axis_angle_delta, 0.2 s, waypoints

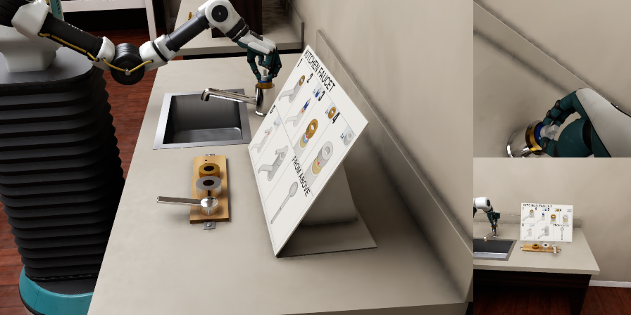R 670 -159 118, 7 0 -100, 99 -12 7, 15, tips 15 30 124, 24 59 126, 6 60 125, -11 43 56, -22 42 51. Base. Camera 525 -1461 608, 3 86 -50, 100 -7 -4

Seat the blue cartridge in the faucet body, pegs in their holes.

position: -0.3 0.1 -1.4; rotation: -0.07 1.00 0.00 0.7; gripper: 0.0; thumb: 0.3 1.6 -0.5; index: -0.2 -1.0 -0.3; middle: 0.0 -0.6 -0.2; ring: 0.0 0.0 0.0; little: 0.1 0.0 0.0
base: 0.0 0.0 0.0
